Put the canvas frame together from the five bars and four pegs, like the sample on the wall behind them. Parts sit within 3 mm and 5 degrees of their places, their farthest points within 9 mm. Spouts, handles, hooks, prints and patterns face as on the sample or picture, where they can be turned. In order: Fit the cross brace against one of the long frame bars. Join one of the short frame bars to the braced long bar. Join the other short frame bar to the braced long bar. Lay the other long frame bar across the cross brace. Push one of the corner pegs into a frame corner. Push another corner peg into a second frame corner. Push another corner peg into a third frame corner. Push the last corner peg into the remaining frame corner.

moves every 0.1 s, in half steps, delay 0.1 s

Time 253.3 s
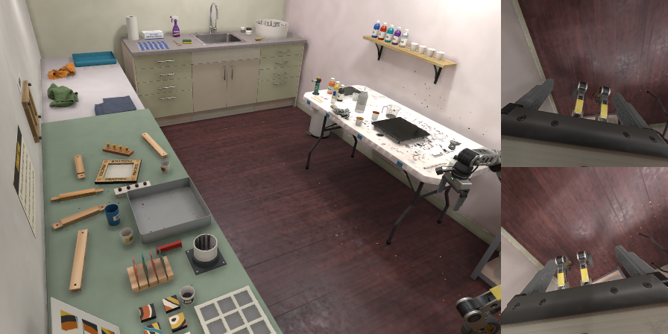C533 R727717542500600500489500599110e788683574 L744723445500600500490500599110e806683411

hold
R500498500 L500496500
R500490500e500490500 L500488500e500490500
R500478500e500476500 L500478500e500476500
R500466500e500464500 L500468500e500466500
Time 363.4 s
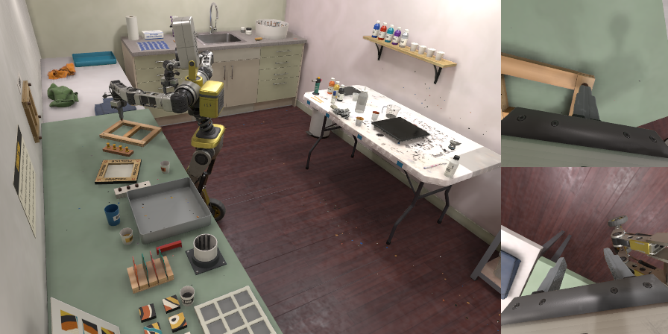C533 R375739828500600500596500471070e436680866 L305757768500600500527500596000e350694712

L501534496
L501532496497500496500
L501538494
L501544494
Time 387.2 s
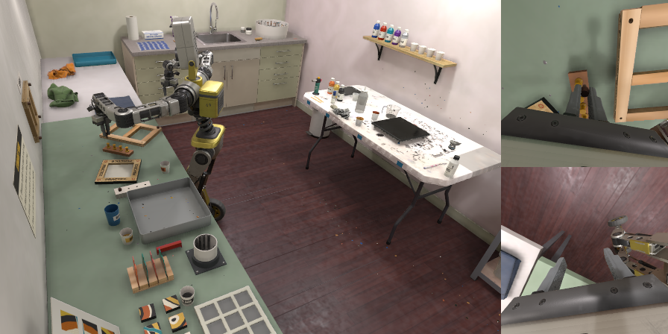C533 R375739828500600500596500471070e436680866 L307744695500600500558500581014e354689644

L437504609
L444518594e461504608
L455532574e473506594
L469532549
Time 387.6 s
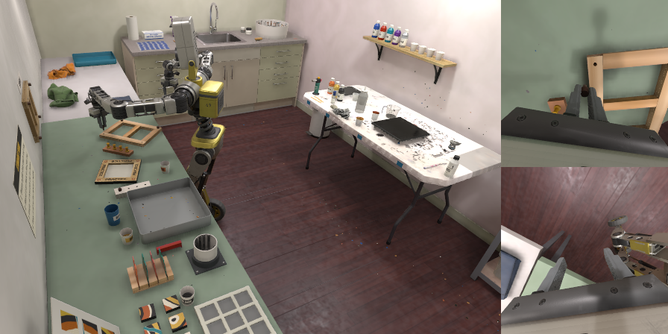C533 R375739828500600500596500471070e436680866 L295747716500600500558500581014e345690668

L482524527
L491512509
L496504503
hold
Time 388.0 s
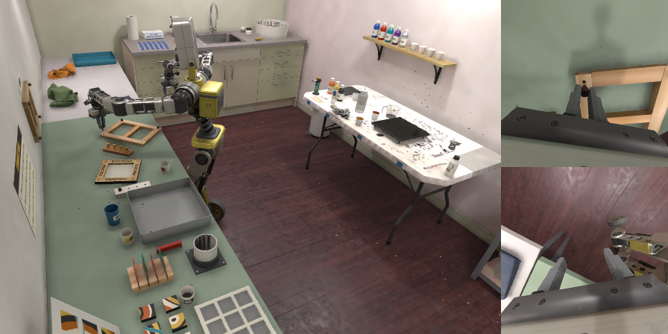C533 R375739828500600500596500471070e436680866 L291751722499600500558500581014e344691673

hold
hold
Re502490502 L503510495
L505518495498500498500
L503522495
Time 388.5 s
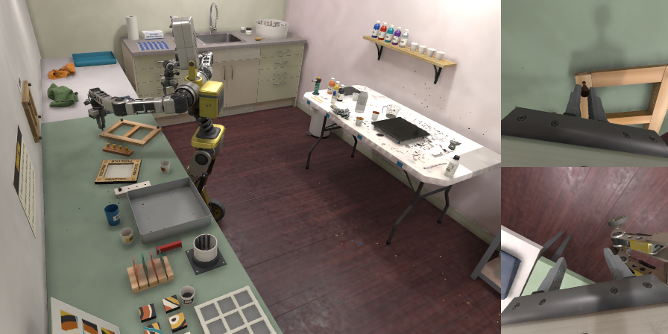C533 R375739828500600500596500471070e436679866 L292752722499600500558500581014e344691672

L500522500
L500516500
L500512500
L500510500
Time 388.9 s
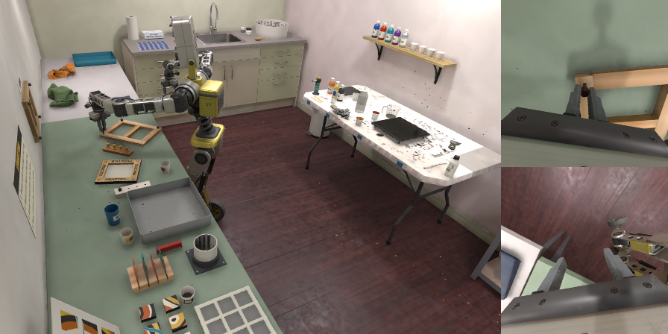C533 R375739828500600500596500471070e436679866 L292757721500600499558501581014e344693673

L500508500
hold
hold
L500500500
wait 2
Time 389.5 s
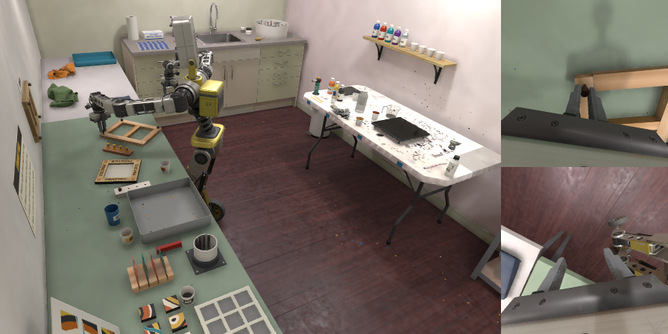C533 R375739828500600500596500471070e436679866 L292757721500600499558501581014e344694673

hold
L500500500500500500510
hold
hold
hold
